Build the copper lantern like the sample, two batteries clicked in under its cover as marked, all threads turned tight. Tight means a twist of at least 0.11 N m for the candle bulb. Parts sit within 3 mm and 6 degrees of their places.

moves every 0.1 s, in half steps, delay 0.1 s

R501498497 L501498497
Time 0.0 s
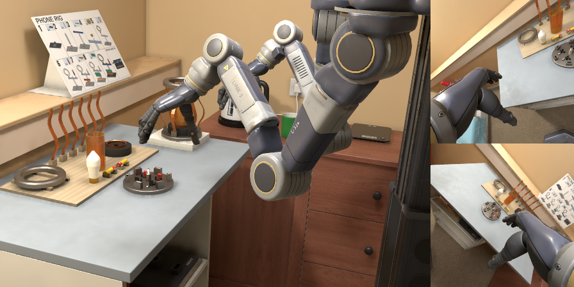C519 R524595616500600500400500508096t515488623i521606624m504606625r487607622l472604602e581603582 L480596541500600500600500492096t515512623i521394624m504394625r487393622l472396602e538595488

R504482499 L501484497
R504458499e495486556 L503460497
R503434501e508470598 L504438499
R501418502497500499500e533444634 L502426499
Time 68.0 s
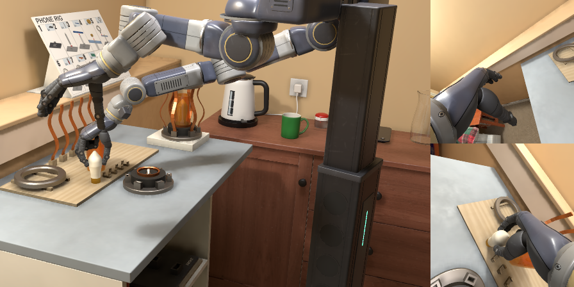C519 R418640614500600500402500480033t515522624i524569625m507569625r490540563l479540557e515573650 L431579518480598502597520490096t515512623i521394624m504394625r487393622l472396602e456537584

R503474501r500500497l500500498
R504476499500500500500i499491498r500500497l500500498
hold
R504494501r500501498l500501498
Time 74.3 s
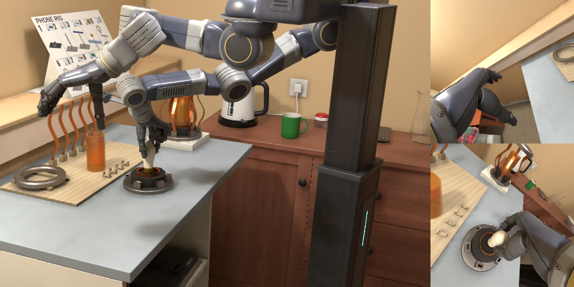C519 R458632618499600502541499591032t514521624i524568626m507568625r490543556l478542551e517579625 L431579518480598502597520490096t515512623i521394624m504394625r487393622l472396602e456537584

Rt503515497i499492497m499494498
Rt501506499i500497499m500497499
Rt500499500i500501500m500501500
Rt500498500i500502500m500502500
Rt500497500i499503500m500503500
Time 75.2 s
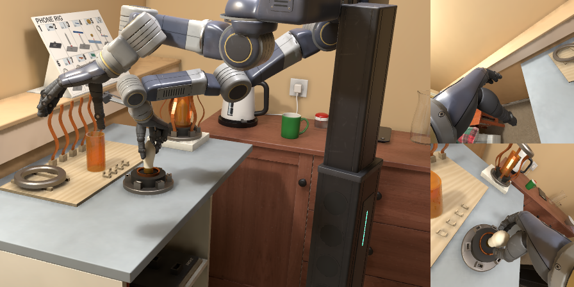C519 R457632618499600502541499591046t514515624i524576626m507575625r490542558l478541552e517579625 L431579518480598502597520490096t515512623i521394624m504394625r487393622l472396602e456537584

Rt501502500
R503498501500498500500r500501503
R503498501500482500500r500500502l500500502
R503498503501460502500r500500502l500500502
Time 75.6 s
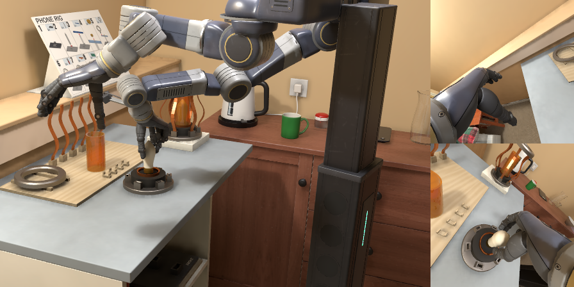C519 R457632618499600502539499592046t515516624i523577626m507578625r490541563l479539558e517579625 L431579518480598502597520490096t515512623i521394624m504394625r487393622l472396602e456537584

R503500503501432502500e527548558
R503500501500408500500r500499501
R504500501499396498500r500499501
R502498499500394500500
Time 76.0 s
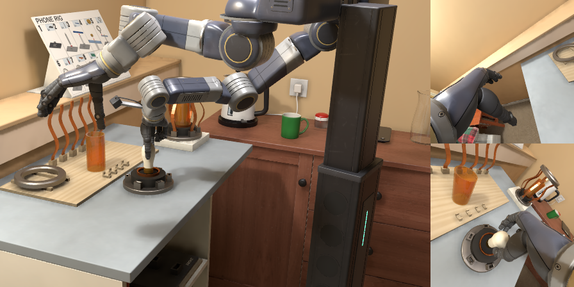C519 R457632618498600501482499598046t515516624i523578626m507578625r490541565l478539559e523589636 L431579518480598502597520490096t515512623i521394624m504394625r487393622l472396602e456537584

R502498499500396500500e554534583
R502498499500396500500
R501498497500394500500
R503498497500394500500e554510571
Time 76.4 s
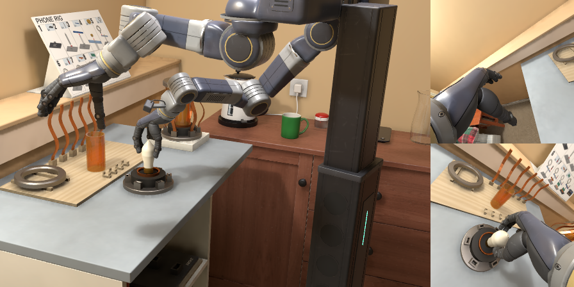C519 R457632618499600500416499555046t515516624i523578626m507578625r490540566l478539559e535597655 L431579518480598502597520490096t515512623i521394624m504394625r487393622l472396602e456537584

R502498499500396500500
R503498501498396501500
R500496500498400501500
R501498502499406498500
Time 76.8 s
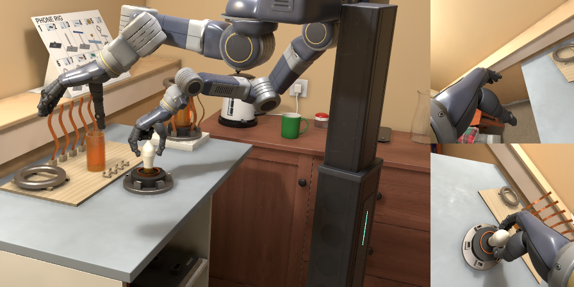C519 R458632617499600499402499478046t515516624i523578626m507578625r490540566l478539559e545598669 L431579518480598502597520490096t515512623i521394624m504394625r487393622l472396602e456537584

R501498502499408498500
R501498502497408499500
R500496500498414501500
R501494497498428501500e453462492
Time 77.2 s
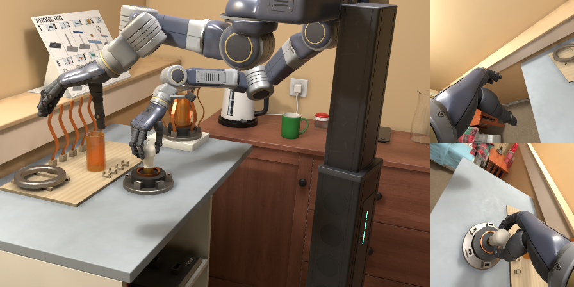C519 R457632618501600500440500420046t515516624i523578626m507578625r490540566l478539559e540590675 L431579518480598502597520490096t515512623i521394624m504394625r487393622l472396602e456537584

R502496499498446501500
R503496501500472500500
hold
hold
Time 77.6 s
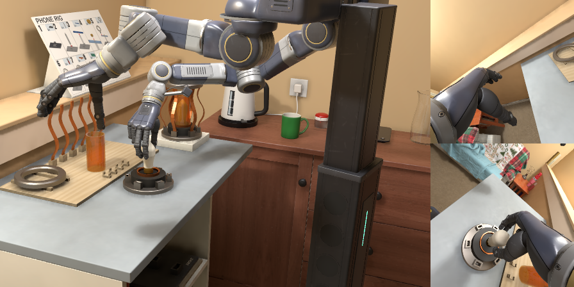C519 R457632617501600499469500405046t515516624i523578626m507578625r490540566l478539559e533584674 L430579518480598502597520490096t515512623i521394624m504394625r487393622l472396602e456537584

hold
hold
R502500499
hold
R503500501
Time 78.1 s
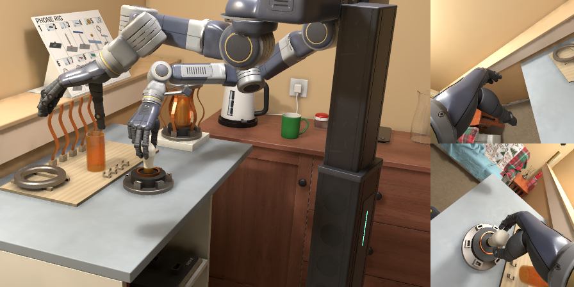C519 R457632617501600499468500405046t515516624i523578626m507578625r490540566l478539559e533584673 L431579518480598502597520490096t515512623i521394624m504394625r487393622l472396602e456537584

R503500501
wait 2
Rt500505500i500495500m500495500
R504498501498500501500
Ri500495500m500495500
Rt500504500i500495500m500495500
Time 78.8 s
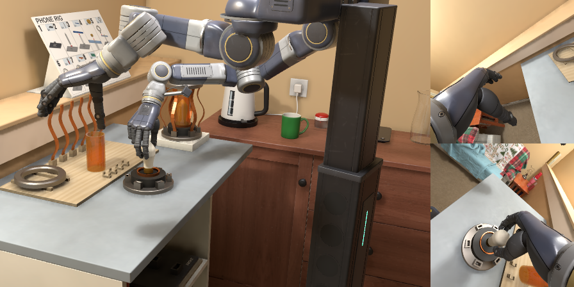C519 R457632617501600499468499405039t515520624i523574626m507574625r490540566l478539559e533584673 L431579518480598502597520490096t515512623i521394624m504394625r487393622l472396602e456537584

Rt500499500i500495500m500495500
Ri500499500m500499500
Rt500506499i500497499m500498499r500500499
Rt501514498i500495499m499496498r500500497l501500497
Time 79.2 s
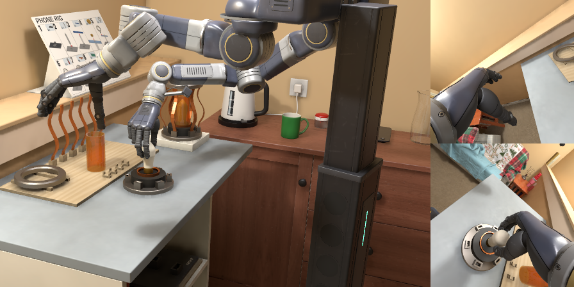C519 R457632617501600498468499405036t515519624i524571626m507570626r490540566l478539559e533584673 L431579518480598502597520490096t515512623i521394624m504394625r487393622l472396602e456537584

Rt501517497i499492498m499492497
Rt501515497r500500497
R502498499500512500500t501515497i499490498m500491498r500500497l501500498
R502500499500534500500l501500498
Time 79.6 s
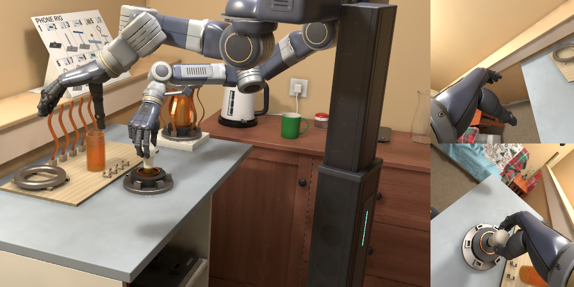C519 R457632618501600499468499405033t515522624i524570625m506570625r490540563l479539557e533584673 L431579518480598502597520490096t515512623i521394624m504394625r487393622l472396602e456537584

R503500501500556500500r500500497l500500498e538534507
R503500501502576499500t501516496l500500498e547546497
R503500501500590500500m500492497r500501497l500500498
R503500501501592502500
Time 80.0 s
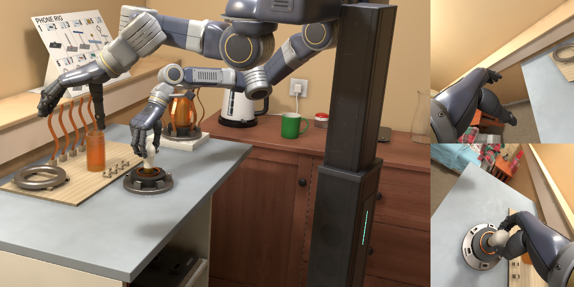C519 R457632617501600499434500425033t515522624i524569625m506569626r490540560l479539554e540591674 L431579518480598502597520490096t515512623i521394624m504394625r487393622l472396602e456537584

R503500501500592500500r500501498l500501498
R503500501500598500500
R501500502500604500500
R503500503500606500500t503516497r500501499l500501499
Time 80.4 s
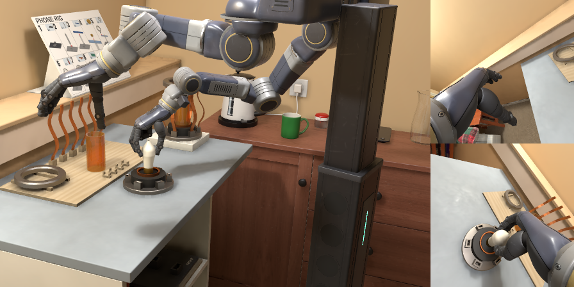C519 R457632617500600498401499487033t514522624i524569625m507569625r490541557l479540552e545599668 L431579518480598502597520490096t515512623i521394624m504394625r487393622l472396602e456537584

R503500503502606499500e449492439
R503500503502608499500
R503500501502608499500t502517496r499501499l500501500
R503500501502606499500
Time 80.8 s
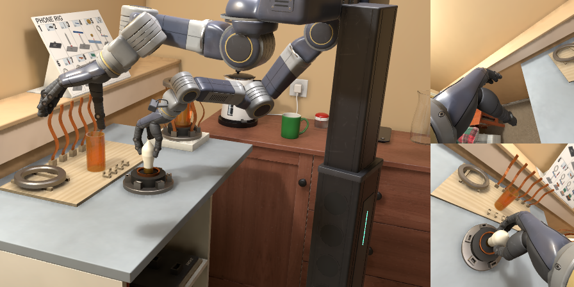C519 R457632618498600499423499563033t515521624i524569625m507569625r490542556l478541551e536599653 L431579518480598502597520490096t515512623i521394624m504394625r487393622l472396602e456537584

R503500503500604500500e441456420
R501500504500606500500
R501500504500604500500
R503500501500586500500
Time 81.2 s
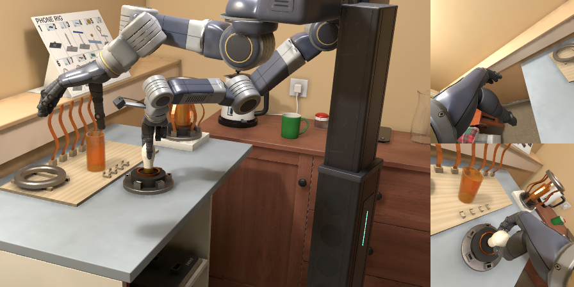C519 R457632618498600501493499600033t514520624i524568625m507568625r490542556l478542551e524590635 L431579518480598502597520490096t515512623i521394624m504394625r487393622l472396602e456537584

R504500501500562500500
R503500501500534500500
hold
hold
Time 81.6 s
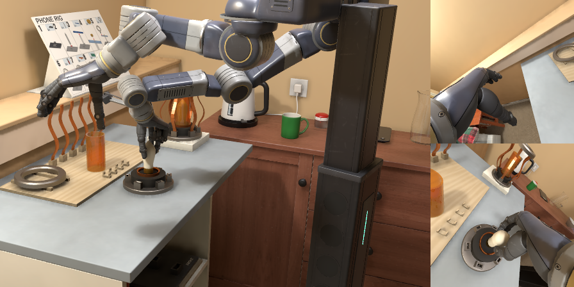C519 R457632618499600502541499591033t514521624i524568625m507569625r490542556l478542551e517579624 L430579518480598502597520490096t515512623i521394624m504394625r487393622l472396602e456537585

hold
Rt505518496i498493498m499494498r500501500
hold
Rt504514498i499494499m500495499
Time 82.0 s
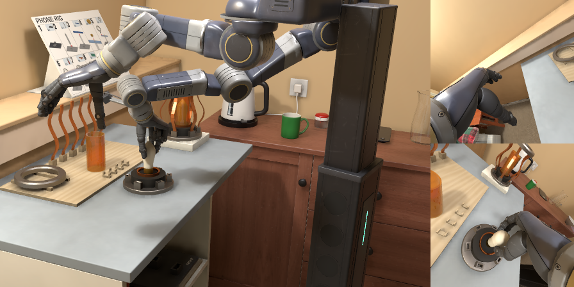C519 R457632618499600501541499591033t514521624i524568625m506569625r490542556l478542551e517579624 L431579518480598502597520490096t515512623i521394624m504394625r487393622l472396602e456537584

Rt501505499i500497499m501498499
Rt499499500i501500500m501500500r500499500
R503500503t499498500i500501500m500502500
Rt499497500i500503500m500503500
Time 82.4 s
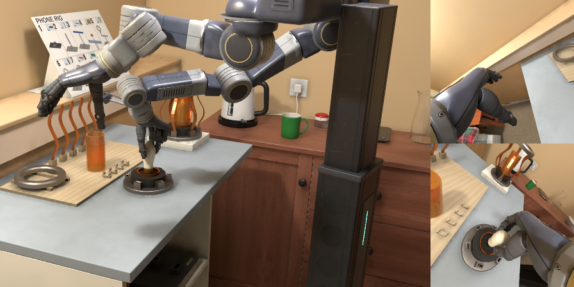C519 R457632618499600502541499591035t514520624i524569625m507569625r490543556l478542551e517579624 L431579518480598502597520490096t515512623i521394624m504394625r487393622l472396602e456537584

Rt500496500i500504500m500504500
Rt501496500i500507500m500506500r500500503l500500502
Rt501498500m500505500r500499504l501498505
Rt501501500r500497505l501497504
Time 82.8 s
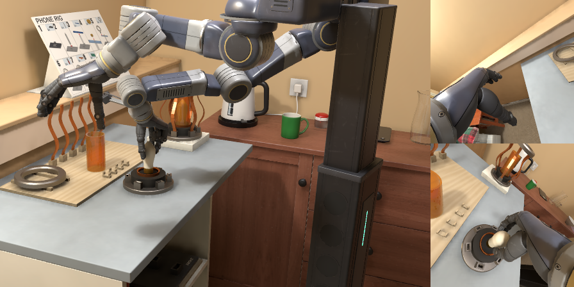C519 R457632618499600502541499591043t514515624i524574625m507574625r490542557l478542551e517579624 L430579518480598502597520490096t515512623i521394624m504394625r487393622l472396602e456537584

Rr500499505l501498505
R504498501500498500500r500500504l500500503
R503498501501480502500r500501503l500500503
R503498501499456503500r500500502
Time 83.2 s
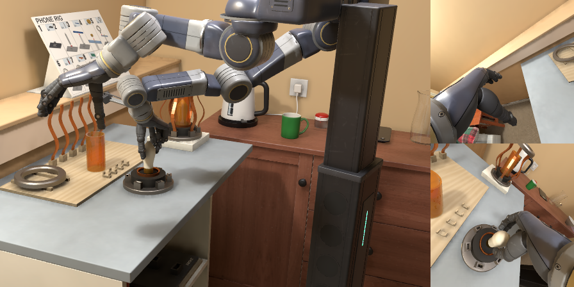C519 R457632618499600502540499592046t515516624i524577625m507577625r490540563l479539557e517580624 L431579518480598502597520490096t515512623i521394624m504394625r487393622l472396602e456537584

R503498501498430501500r500500502e529548556
R503498501500408500500
R503500501500396500500r500500501
R502500499500394500500
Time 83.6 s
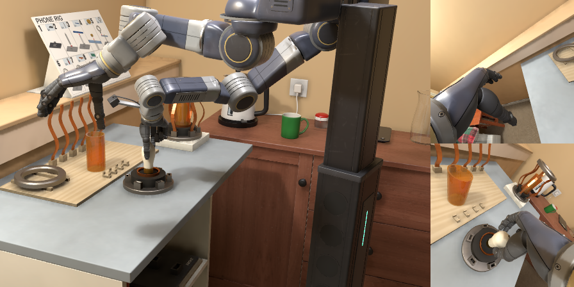C519 R457632618498600500490499600046t515516624i524577625m507577625r490540566l478539559e524590636 L431579518480598502597520490096t515512623i521394624m504394625r487393622l472396602e456537584

R504498499500396500500e555534581
R502498499501396502500
R502498499500394500500
R501498497500394500500e552512565
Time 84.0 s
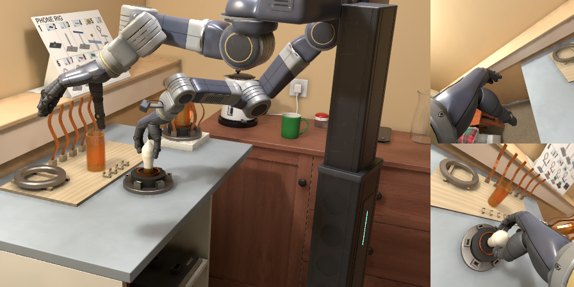C519 R457632618498600499421499562046t515516624i524577625m506577625r490540566l478539559e537599654 L431579518480598502597520490096t515512623i521394624m504394625r487393622l472396602e456537584

R502498499500394500500
R502498499498396501500
R502496499498400501500e506472557
R501498502498402501500
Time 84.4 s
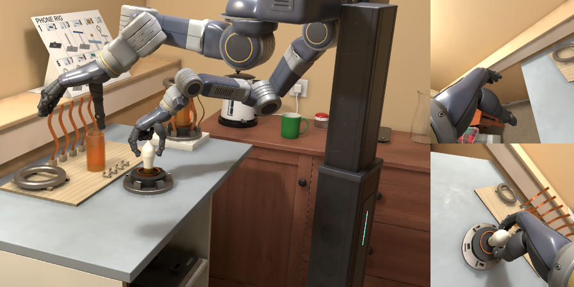C519 R457632617500600499401500485046t515516624i524577625m506577625r490540566l478539559e546599667 L431579518480598502597520490096t515512623i521394624m504394625r487393622l472396602e456537584

R501498504500404500500
R501498502500404500500
R500496500498414501500
R500494500498432501500
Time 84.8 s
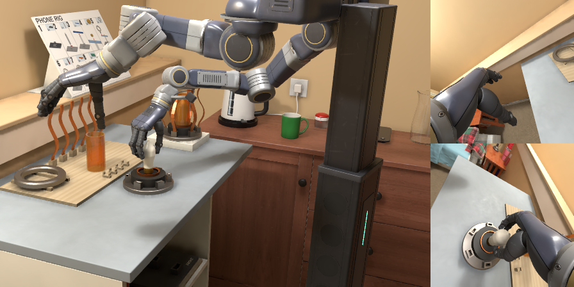C519 R457633618501600500437500422046t515516624i524577625m506577625r490540566l478539559e540590674 L431579518480598502597520490096t515512623i521394624m504394625r487393622l472396602e456537584

R504496499498454501500
hold
R503498501500496500500
R503498501
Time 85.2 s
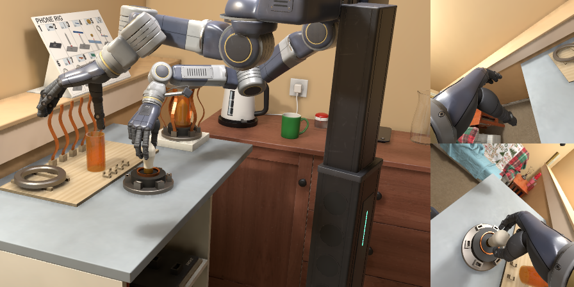C519 R457632617501600499468499405046t515516624i524577625m506577625r490540566l478539559e534586672 L430579518480598502597520490096t515512623i521394624m504394625r487393622l472396602e456537584

hold
Rt500505500i500495500m500495500
hold
Rt500505500i500495500m500495500
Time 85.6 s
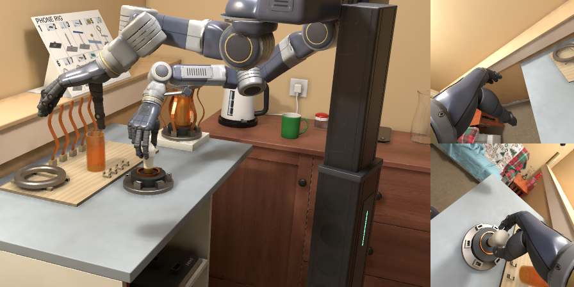C519 R457632617501600499468499405041t515518624i524575625m506575625r490540566l478539559e533586672 L431579518480598502597520490096t515512623i521394624m504394625r487393622l472396602e456537584

Rt500504500i500495500m500495500
Rt500499500i500495500m500495500
Rt500501500i500499500m500499500
Rt501507499i500498499m500498499r500500499
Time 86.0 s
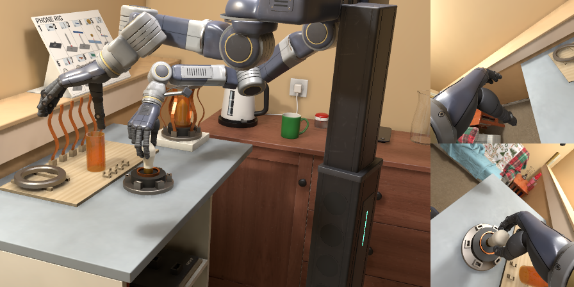C519 R457632617501600499468499405036t515519625i524570626m506570626r490540566l478539559e533586672 L431579518480598502597520490096t515512623i521394624m504394625r487393622l472396602e456537584

Rt501514497i499495498m500496498r500500497l501500498
Rt501518496i499493498m500493497
R504500501500512500500t501516497r500500497l501501497
R504500499500534500500i499492499r500500497
R503500501500558500500m499493498l501500498e534520514
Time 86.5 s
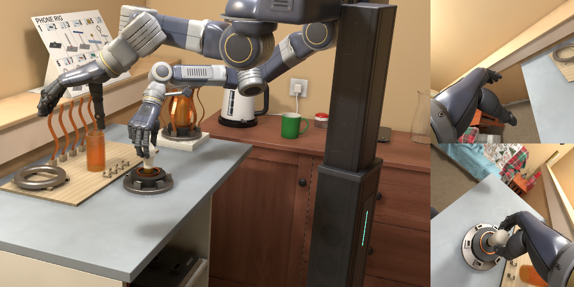C519 R457632617501600499465499406033t514522624i524570625m507570625r490540563l479539557e534586672 L431579518480598502597520490096t515512623i521394624m504394625r487393622l472396602e456537584

R503500501500576500500r500500497l500500498
R503500501500588500500t502516496l500500498
R503500501500592500500
R503500501500592500500i499492498r500501497l500501498
